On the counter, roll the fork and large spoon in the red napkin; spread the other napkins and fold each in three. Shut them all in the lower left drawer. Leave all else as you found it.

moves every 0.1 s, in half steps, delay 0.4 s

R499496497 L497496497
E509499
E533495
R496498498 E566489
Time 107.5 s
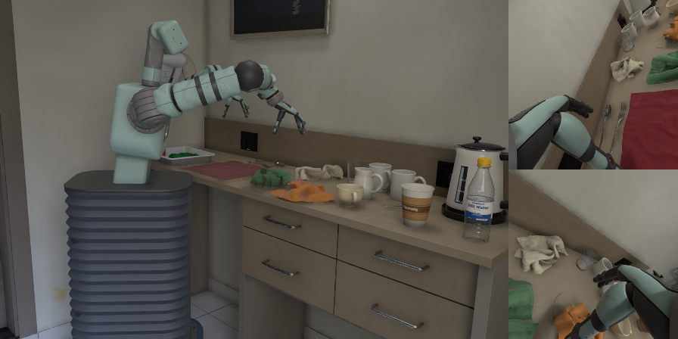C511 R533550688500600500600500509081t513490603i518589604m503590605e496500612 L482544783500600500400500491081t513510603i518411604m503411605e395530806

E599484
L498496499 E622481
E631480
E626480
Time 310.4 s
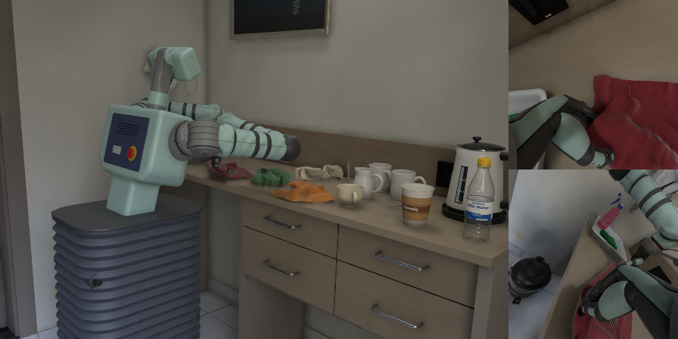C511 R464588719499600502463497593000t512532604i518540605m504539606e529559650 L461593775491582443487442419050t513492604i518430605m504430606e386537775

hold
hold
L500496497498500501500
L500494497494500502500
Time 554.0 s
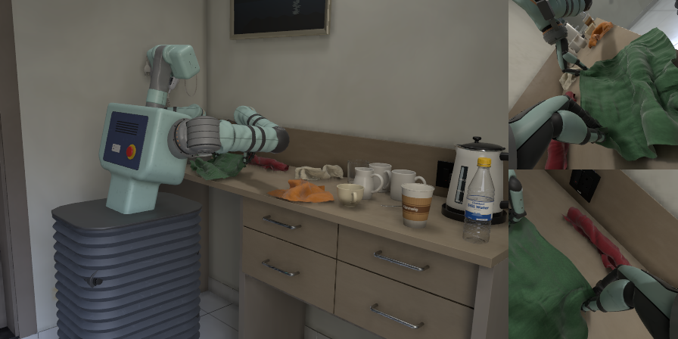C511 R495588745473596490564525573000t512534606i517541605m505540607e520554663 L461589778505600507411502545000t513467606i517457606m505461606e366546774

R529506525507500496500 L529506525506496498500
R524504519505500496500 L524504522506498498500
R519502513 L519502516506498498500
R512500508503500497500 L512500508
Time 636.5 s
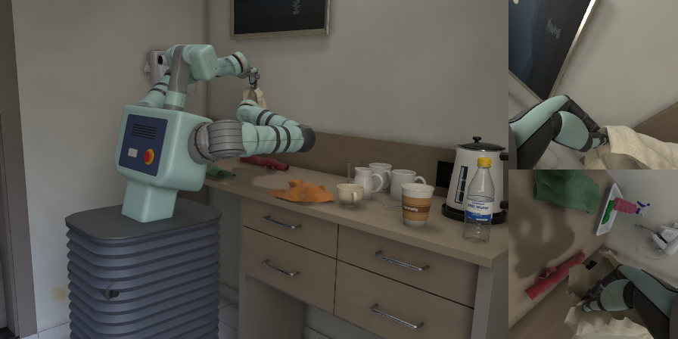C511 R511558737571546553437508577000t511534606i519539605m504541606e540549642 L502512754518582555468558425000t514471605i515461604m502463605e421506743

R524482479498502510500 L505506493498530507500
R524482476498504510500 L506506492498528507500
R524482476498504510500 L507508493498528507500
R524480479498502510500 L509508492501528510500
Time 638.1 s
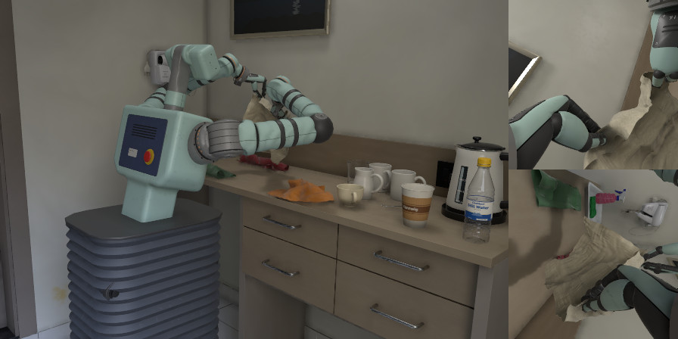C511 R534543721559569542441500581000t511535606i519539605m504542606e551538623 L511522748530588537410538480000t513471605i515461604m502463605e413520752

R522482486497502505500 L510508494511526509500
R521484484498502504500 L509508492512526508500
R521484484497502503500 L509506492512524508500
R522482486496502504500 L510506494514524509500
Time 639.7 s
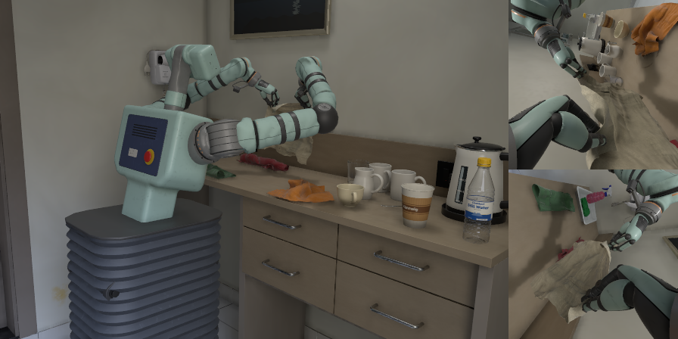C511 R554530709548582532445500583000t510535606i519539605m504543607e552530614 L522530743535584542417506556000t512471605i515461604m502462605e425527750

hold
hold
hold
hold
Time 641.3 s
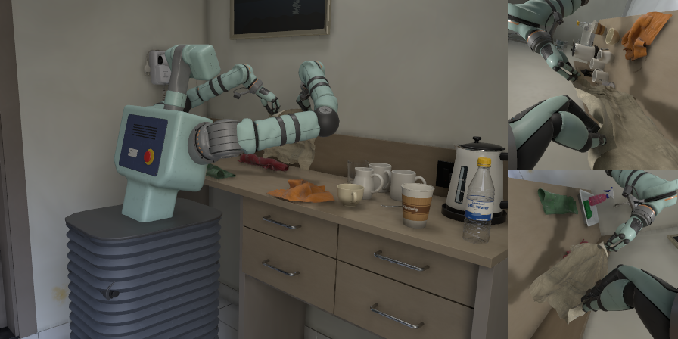C511 R554537708544585530443500582000t510535606i519539605m504543607e553534613 L522540742533587537421504561000t512471605i515460604m502463605e424533752

R479534479495500507500 L484536488493500507500
R476532476494500508500 L480534486493500507500
R476532476494500508500 L478530485493500507500
R475530474494502508500 L477528483493498507500
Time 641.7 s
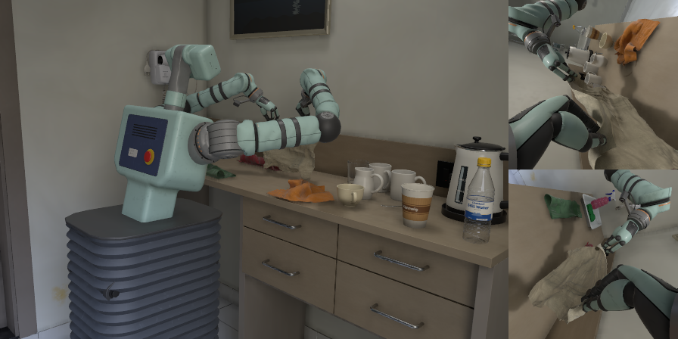C511 R553545705540587528442500582000t510535606i519539605m504544607e554538610 L521550740530590532423503563000t512471605i514460604m502463605e423537753

R473530473494502508500 L476526482493498507500
R473528473494500508500 L474524480493500507500
R473526473492500509500 L473524479491500508500
R470526473494500511500 L473522479491500508500
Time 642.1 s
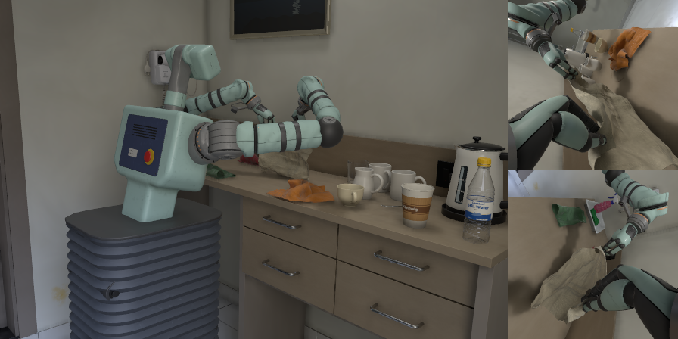C511 R548551701535590525442500581000t510535606i519539605m504544607e555540607 L518557737527592528423504563000t512471605i515460604m502463605e421539753

R470528473495500510500 L474522480491500508500
R473526473494500508500 L476522479491500508500
R473528473494500508500 L474524477493500507500
R472528474494500508500 L473524479493500507500
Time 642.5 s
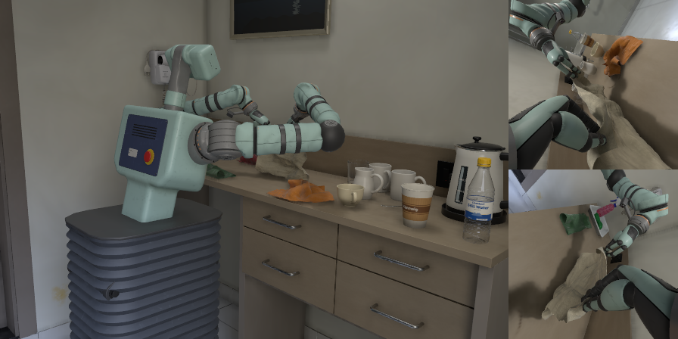C511 R542559695529594520442500582000t510535606i519539604m504544607e556543601 L512563732521595521422504563000t512471605i515460604m502463605e417542755

R473530476494500508500 L474526480493500507500
R475532474494500508500 L474528480493500507500
R475532474494500508500 L476528479493500507500
R475532474495500507500 L476528479494498505500
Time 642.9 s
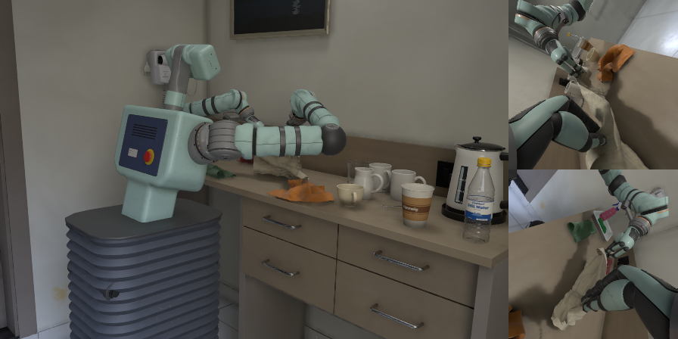C511 R536566689523596516442500582000t510535605i519539604m504544607e556545596 L507569727517597515422503563000t512471605i515460604m502462605e414544755

R475532474495502507500 L474528480494498505500
R473532476495502507500 L473528479493500507500
R473532476495500507500 L474528477493500507500
R473532476495500507500i497489495 L476528479494500505500
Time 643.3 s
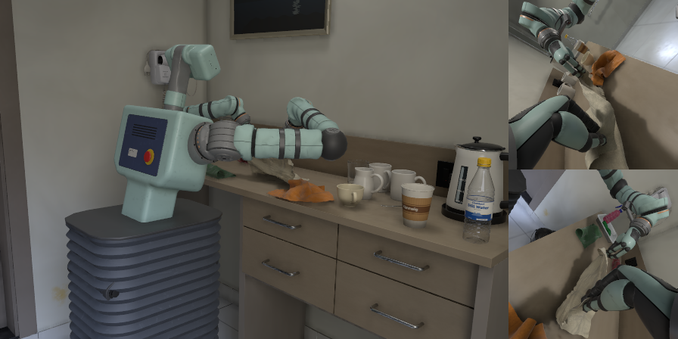C511 R531572685518598512442500581000t510535605i519539604m504544607e556547593 L502575723513599510423504563000t512471605i515460604m502462605e412546756

R475532474495500507500 L474530480496500504500
R473532476497500505500 L473530479496500504500
R473532476496500504500 L473530476496500504500
R475530474496500504500 L474530477496500504500
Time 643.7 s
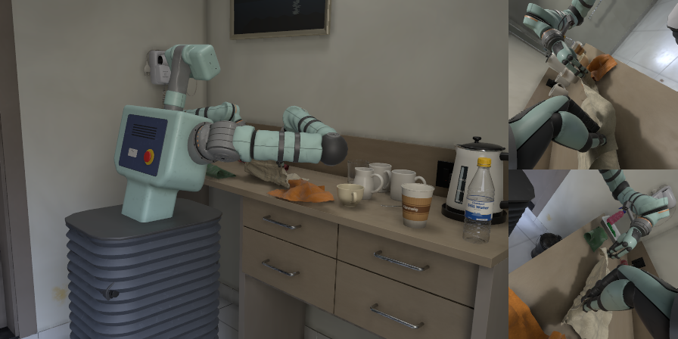C511 R525580679512599509443500582000t510535605i519539604m504544607e555551589 L497582718509599505422504563000t512471605i515460604m502462605e408550756

R477526477498500504500 L477528480
R477524480498500504500 L480524483497500503500
R483520483 L482518486497500503500
R487514488499500501500 L485514489
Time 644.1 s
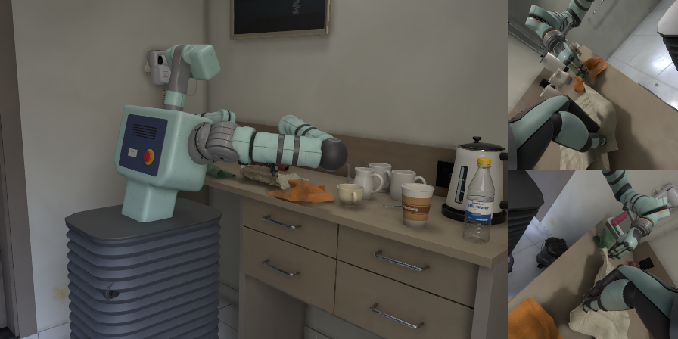C511 R520587675509599506442500582000t510535605i519539604m504544607e555553586 L492588714507600502422504563000t512471605i515460604m502462605e405553756

R489508491499500501500 L491508492499500501500
R492506494 L493504495
R496502496
hold
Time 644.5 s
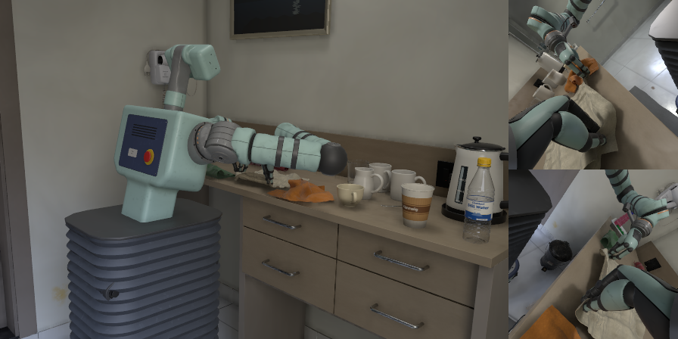C511 R516593670507600505442500582000t510535605i519539604m504544607e554556583 L488595710505600500422504563000t512471605i515460604m502462605e402556756

hold
R497500497 L496500498501500501500
R496502496 L496504498500500503500
R496502496 L497506497500500503500
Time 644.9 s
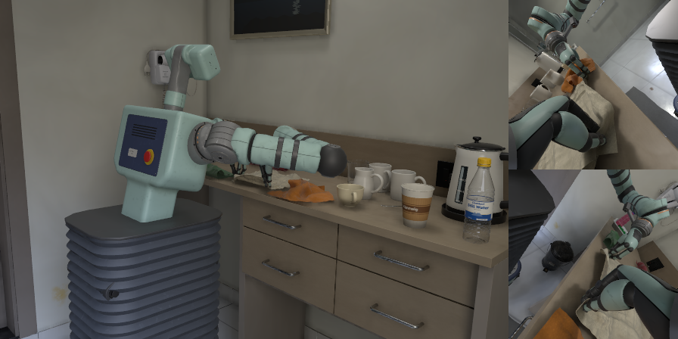C511 R515595669506600504442500582000t510535605i519539604m504544607e554557582 L487596709504600499422504563000t512471605i515460604m502462605e402557756

R495504494 L497508497501500504500
R495504494 L495508497501500504500
R496502496 L495506497
R497500497 L496502498501500501500
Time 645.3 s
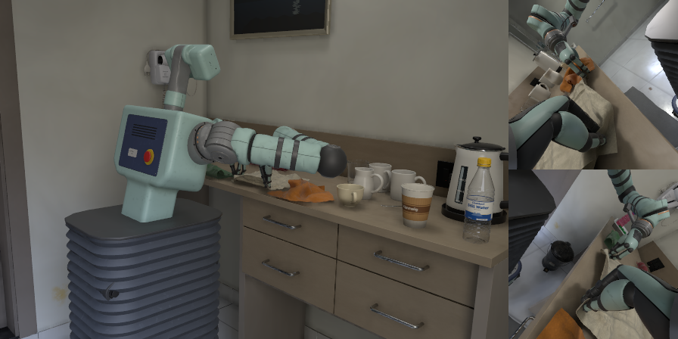C511 R514595669506600504442500582000t510535605i519539604m504544607e554557582 L487597709503600499422503563000t512471605i515460604m502462605e402557756

hold
hold
R499498499t505522492 L496500501t502482494
Rt504512496i498497498m499498497 L494500502t501490496i502504498m501498499
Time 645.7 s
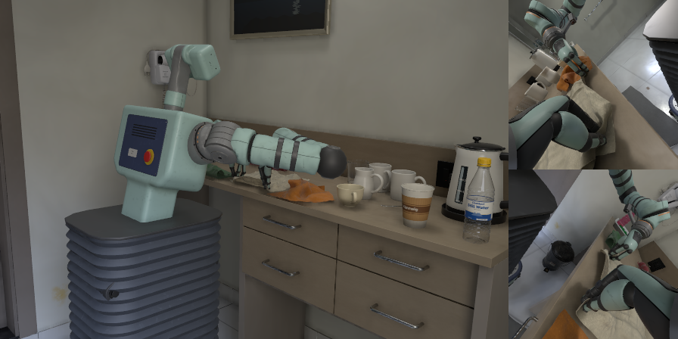C511 R514596668506600504442500582000t510535605i519539604m504544607e554558582 L486599708501600500422501563000t512471605i515460604m502462605e403557756

Rt503494500i500511502m499510499 L493500504t501505499i502489502m500484501
Rt504485500i500521502m500518499 L491500505t500515499i502479501m500478500
Rt505479499i499525501m500515499 L493500504t500518500i502474500m500478500
Rt502481498i499520498m500513499 L494500502t500517500i502475497m501484499
R496498496t500490499i499510498m500506499 L494500502t500507500i503479496m501490500
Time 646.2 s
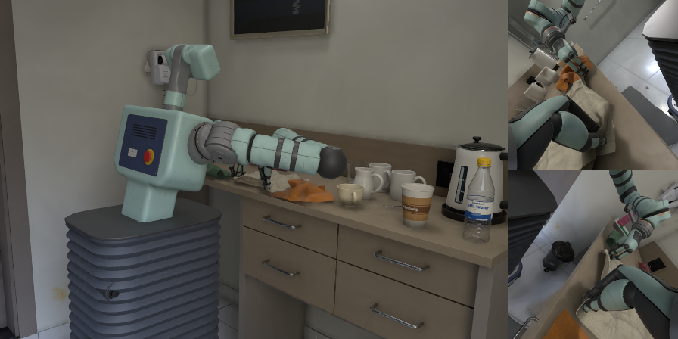C511 R514597668506600504442500582000t509535605i519539604m504544607e554558581 L486599709500600500422500563000t512471605i515460605m502462605e403557756

R495498491 L494500502i502489498m501494500
R495496488 L493500504t500501500i500500501m500498500
R495496488 L493500504i499505502m500499500
R495498491 L493500504i499506502
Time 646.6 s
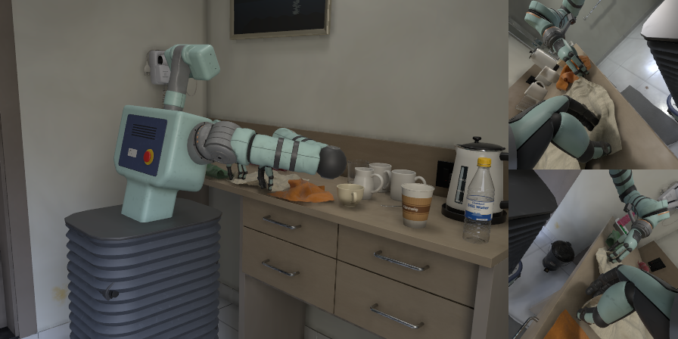C511 R513597668506600504442500582033t513516604i518562605m503562605e554558581 L485599710500600500422500563038t513487604i518435605m503437605e401557756

R495498491 L494500502
L496500501
hold
hold
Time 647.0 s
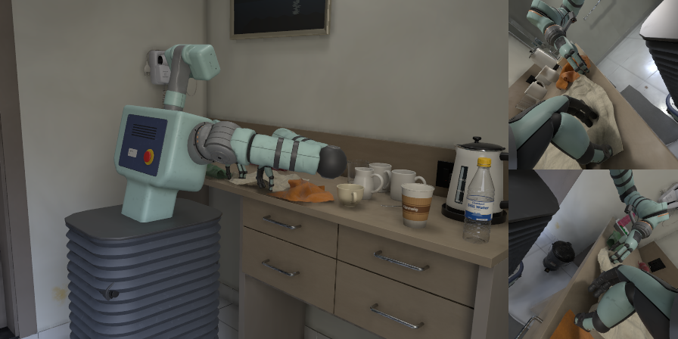C511 R513596666506600505442500582037t513514605i518564605m503564605e553557579 L484599710500600500422500563042t513487604i518430604m503434605e400557756

Li500502500
hold
Li499502500
R499498501 Lt500501501
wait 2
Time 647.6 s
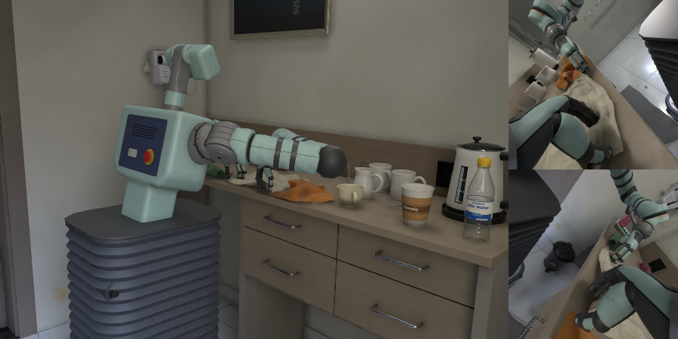C511 R512597665506600504442500582037t513514605i518564605m503564605e553557579 L483599711500600500422500563041t513487604i518434605m503434605e399556756

Li501500500
Li501499500
hold
R495496497 L499496499i500499500
R489494491 L499490499t500502500
R484490488 L497480500
R481486485 L497470497t500500499
R485480492499498501500 L496470496
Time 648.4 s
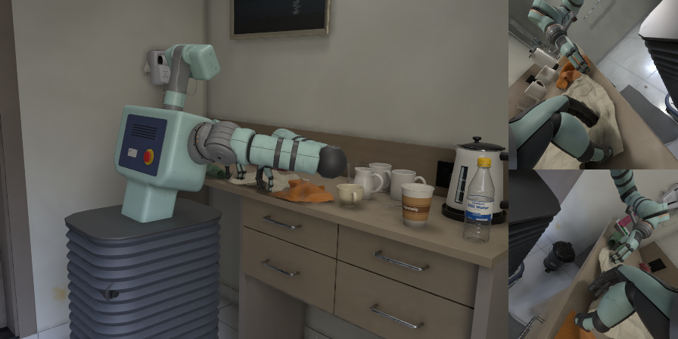C511 R512597665506600504442500582037t513514605i518564605m503564605e553557579 L483599711500600500422500563040t513487605i518435605m503434605e399556756

R491476505497496503500 L496472496500504500500
R499472517497494505500 L496474496t500499500
R503470521497494505500 L495476494500504500500
R504468520497496503500 L493476493500506500500
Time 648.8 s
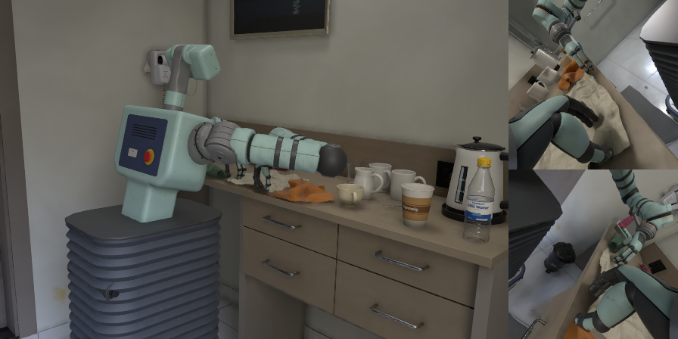C511 R510595663506600504443500582037t513514605i518564605m503564605e553555578 L483595711500600500422500563042t513488605i518434605m503434605e399554756

R503468521497496503500 L493476493500506500500
R503472519498496504500 L493478493500504500500
R502478514500496503500 L495482494500504500500
R499486508 L497488497
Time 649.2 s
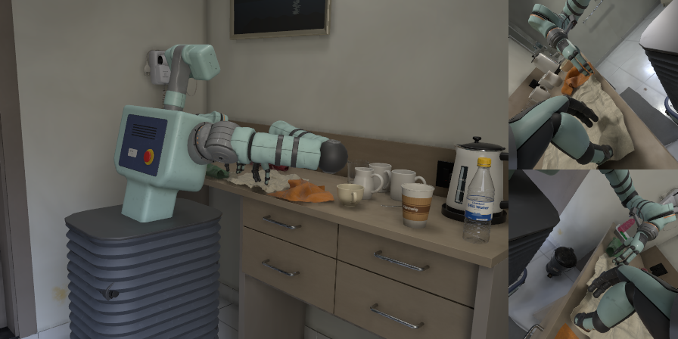C511 R509589667503600502439500579037t513514605i518564605m503564605e555552584 L482589710500600500424500565040t513487604i518434605m503434605e400550757

hold
R499496499499500501500 L499496499
hold
hold
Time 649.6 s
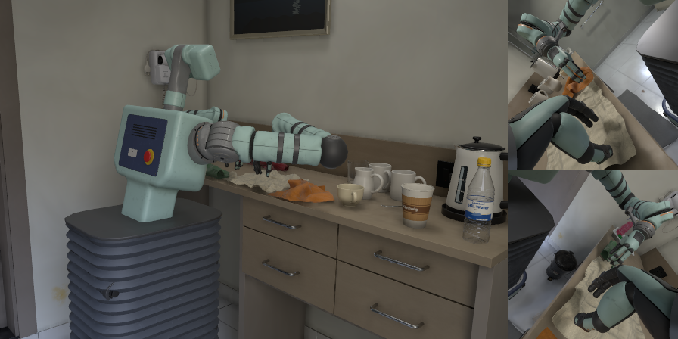C511 R510584670500600501437500578037t513514605i518564605m503564605e555551587 L481586709500600500427500568040t513487604i518434605m503434605e400549757

R499508501501498499500t500498500i500502500m500502500 L497506497500502500500
R497518505501496499500 L498514494500504500500
R494526508500494500500 L499522490500506500500
R494534511500494500500 L501528489500506500500
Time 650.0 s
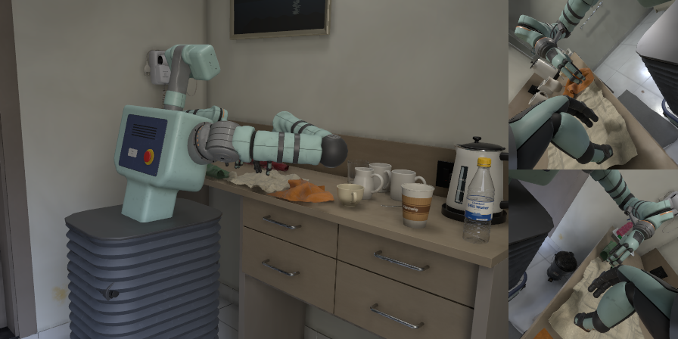C511 R510583671500600500437500577037t513514605i518564605m503564605e555551588 L481585709500600500427500568040t513487604i518434605m503434605e400548757

R495534510500494500500 L501530489500506500500
R495532507500494500500 L499528490500506500500
R497524505 L499522493
R497518503 L499518496
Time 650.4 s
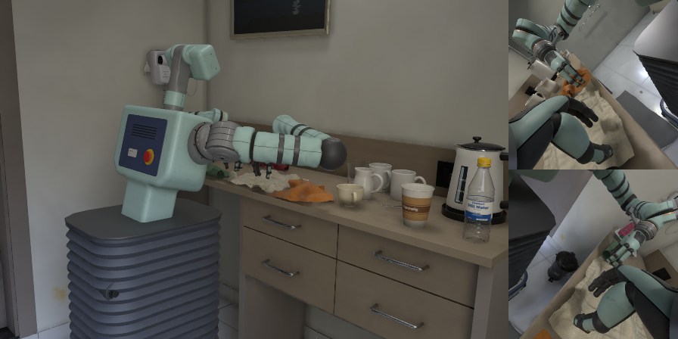C511 R510587672500600500434500576040t513513605i518566605m503566605e555554590 L481589708500600500429500570040t513487604i518434605m503434605e400551756

R497516500 L499516499
R499514499 L499514499
R499510499 L499510499
R499506499 L499506499
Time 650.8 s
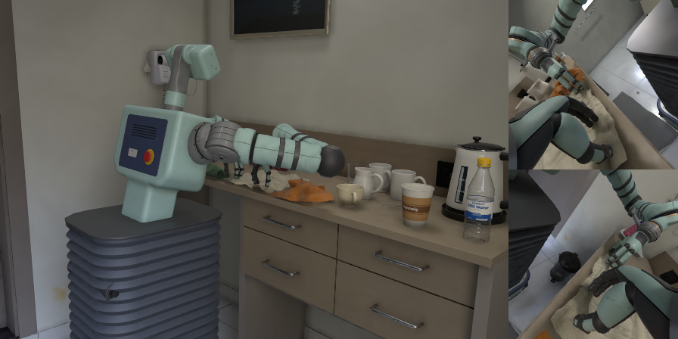C511 R509595674500600500432500573041t513513605i518566605m503566605e555559592 L481595706500600500431500573040t513487604i518434605m503434605e402555756

R499502499
hold
L499502499
hold
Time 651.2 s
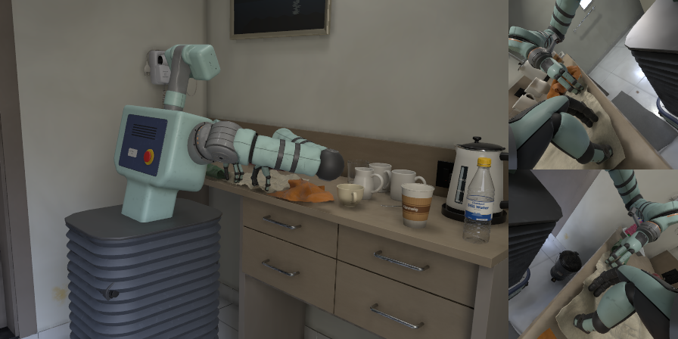C511 R509599674500600500432500573041t513513605i518566605m503566605e554562592 L481599706500600500431500573040t513487604i518434605m503434605e401557756

R499500499t500503500i500498500m500498500 Lt500497500i500503500m500502500
Rt500505500i500495500m500496500 Lt500495500i500505500m500505500
R497500500 L500502497
Rt501505500i500496500m500496500 Li500505500m500504500
R497500503t501505500i500496500m500496500 L500502497t500496500i500505500m500504500
Ri500496500m500496500 L500502497t500496500m500504500
R499500501t500504500i500496500m500496500 L500502497t500496500i500505500m500504500
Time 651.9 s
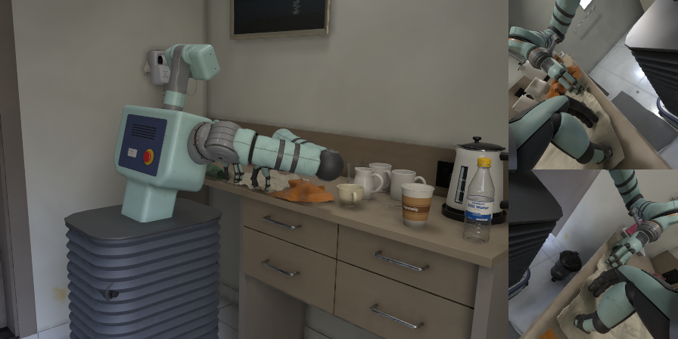C511 R509599674500600500432500573038t512514604i518564605m503564605e554562592 L481599706500600500431500573038t512486604i518436605m503436605e401557756

R497500503t500505500i500496500m500496500 L500502497t501495500i500505500m500504500
Ri500496500m500496500 L500502497i500505500m500504500
R497500500t500505500i500496500m500496500 L500502497t501495500i500505500m500504500
R496500501t500505500i500495500m500496500 L500502497t500495500i500506500m500504500
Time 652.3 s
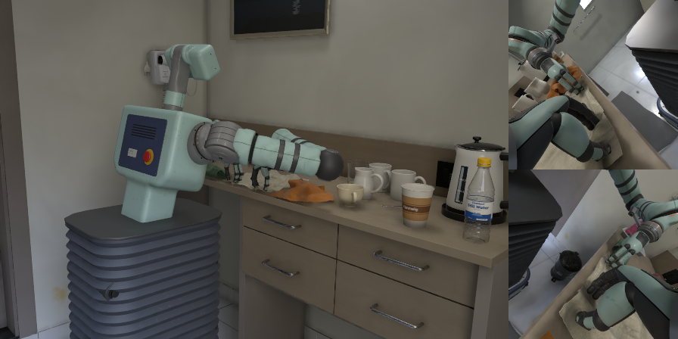C511 R508599675500600500432500573028t512518605i518559605m503559605e554562593 L482599705500600500431500573029t512482604i518441605m503441605e402558756

Rt500505500i500495500m500496500 L500502497t500495500i500506500m500504500
R499500501t500505500i500495500m500496500 Lt500495500i500507499m500504500
R499502501t500505500i500494500m500496501 L499504499t500495500i500507499m500504500
R496502501t500505500i500493500m500496501 L500504497t500495500i500502499m500505500
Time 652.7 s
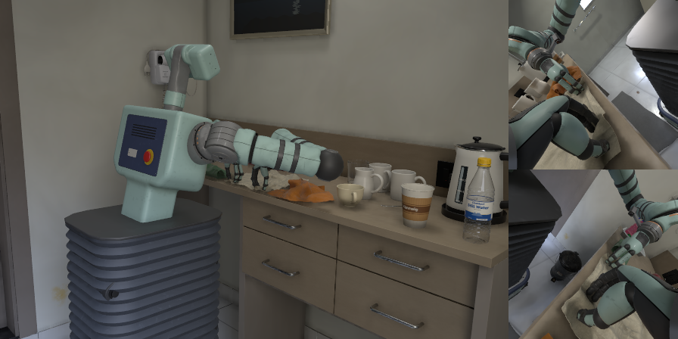C511 R508599675500600500432500573021t512522605i518556605m503554605e554562594 L482599705500600500431500573020t513478605i518445606m503446605e403558756

Rt500505500i500496499m500495500 Lt500495500m500505500
R499502501t500505500i500499499m500494500 Lt500495500m500505500
Rt500506500m500494499 L499502499t500495500m500505500
Rt500506500m500494500 Lt500495500m500505500
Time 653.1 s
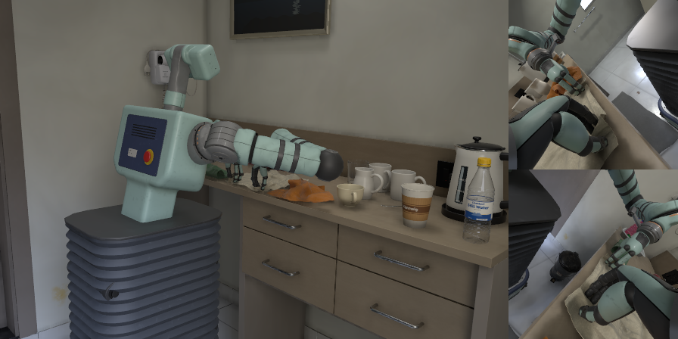C511 R507599676500600500432500573011t512527605i518552606m503550606e554562594 L483599704500600500431500573010t513473605i518449606m503451605e404558756

R500502497t500507499m500494499 Lt500495500m500505500
Rt500508499m500497499 Lt500494500m500506500
Ri500499500 L500504500t500493499m500501499
Rt501508497i500496499m501496498 Li500502500m501503499
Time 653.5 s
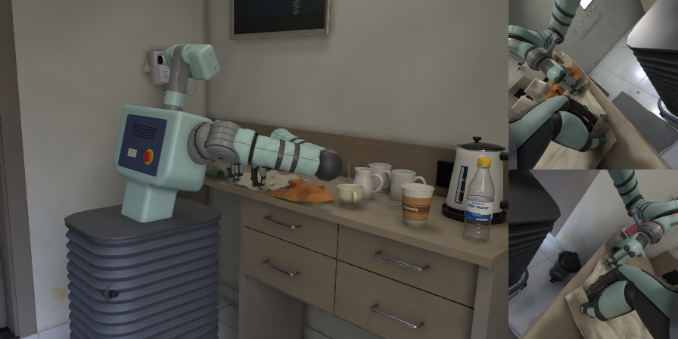C511 R507599676500600500432500573004t513531605i518550605m503545606e554562595 L483599704500600500431500573004t512469605i518449605m503456605e404558756

Rt501512495i499492498m501494497 Lt501489496i500505499m501505498
Rm501493497 Lt501487495i500508498m501506497
L499504499
Lm500506497
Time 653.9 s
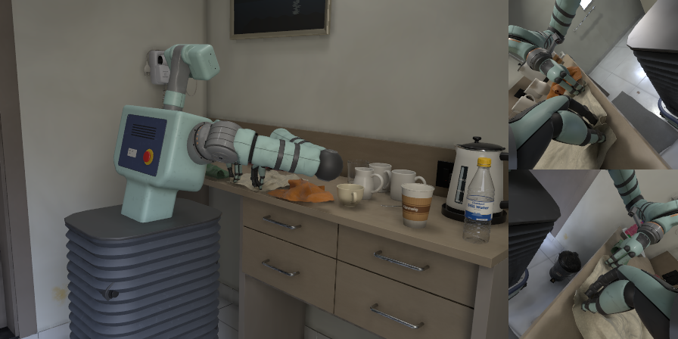C511 R507598676500600500432500573000t512535606i518552606m503544606e554562594 L483599704500600500431500573001t513466606i518449605m503458606e404558756

Ri500494498
R499500499t501514495i500492497m500493497 L499502499t500486494i499507497m500507497
R501494499499500501500t502517493i500491496m500492496 L500496500499500501500t500484494i499509497
R503484500496502504500 L500486500496498504500t500483493m501507497
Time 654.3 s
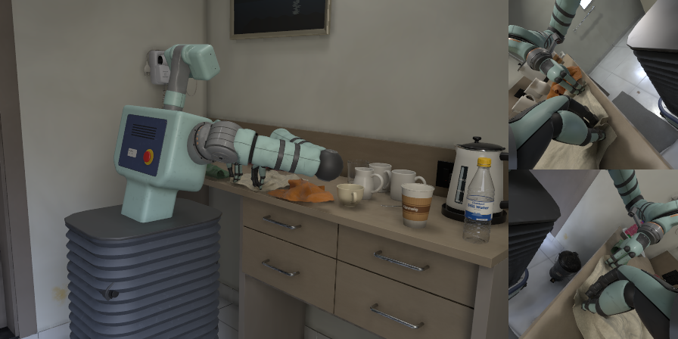C511 R507599676500600500432500573000t513535605i517550605m504544606e554562594 L483599704500600500431500573000t514465605i518451605m504458606e404558756

R503472503494504505500 L501474501494496505500
R503466503494504505500i499491497 L503466503495496507500
R504466504495504507500 L504466504495498507500i499510496m501506497
R507466507494502508500 L505466506494498505500
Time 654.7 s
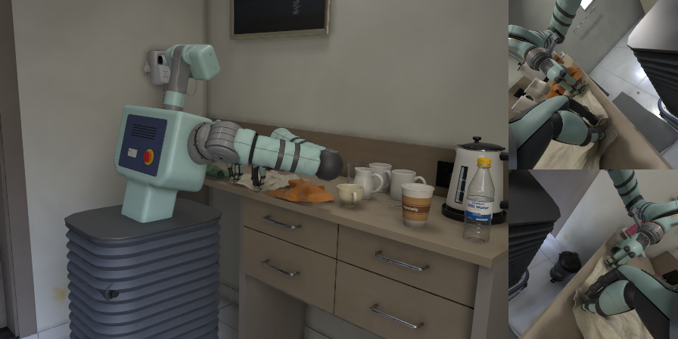C511 R507598676499600499432500573000t513535605i518549605m503544606e554562595 L483598704499600499431500573000t515463605i518451605m502459606e404558756

R509466508494500508500 L509466508493498507500
R511468509495500507500 L511468509493500507500
R511470509494500505500 L511468509494500505500
R509470510496500504500 L509470510494500505500
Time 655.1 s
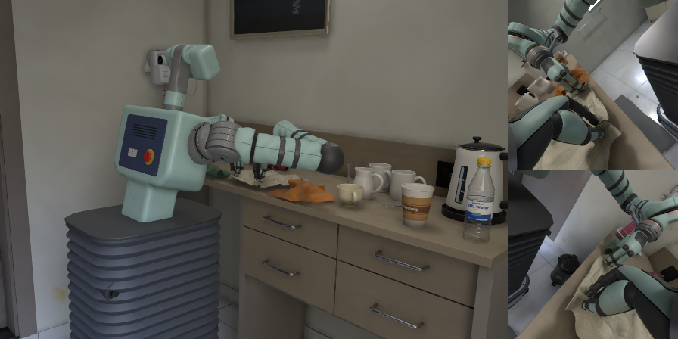C511 R509590677493600494434500575000t513536605i517549605m503544606e555556597 L484591705494600494429500571000t515462604i518451605m503460606e406553756

R507474507496500504500 L507474507496500504500
R504480504 L504482504497500503500
L501490501
R501496499
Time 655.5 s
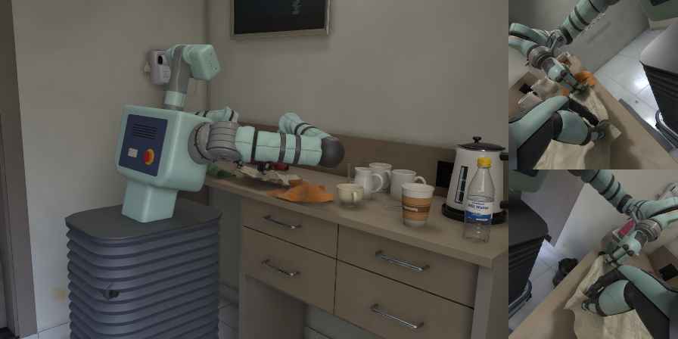C511 R511584680489599490434500575000t513536605i517549605m503544606e555553600 L487584708489599489429500571000t515462604i518450605m503460606e409550756

hold
R499498499
L500498500
R501498501 L501498501
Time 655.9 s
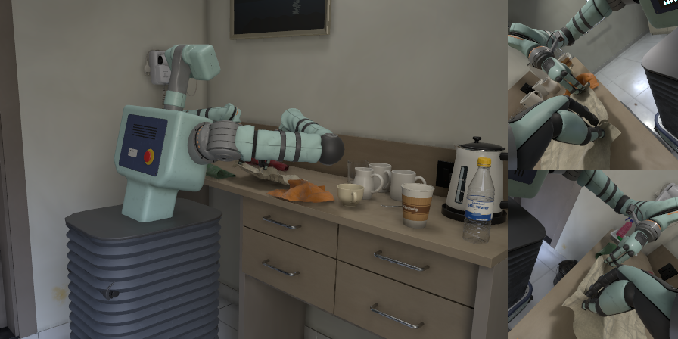C511 R512581680488599489434500575000t513536605i517549605m503544606e555551601 L488582708488598487429500571000t515462604i518450605m503460606e410549756

R504496504 L503496503501500499500
R508496509501500499500 L508496506
R513496512 L512496511503500497500
R517496517503500497500 L516496515503500497500
R520494520504500496500 L520494520504500496500
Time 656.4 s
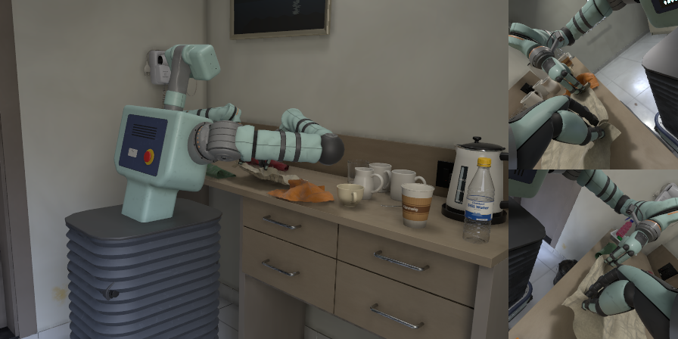C511 R512581681488599489434500575000t513536605i517549605m503544606e555551601 L488582709488599487429500571000t515462604i518450605m503460606e410549756

R523496520504500496500 L523494520504500496500
R523498520504502496500 L522496518504500496500
R521500521503502495500 L520502520504500496500
R521502521503500495500 L521504521504500496500
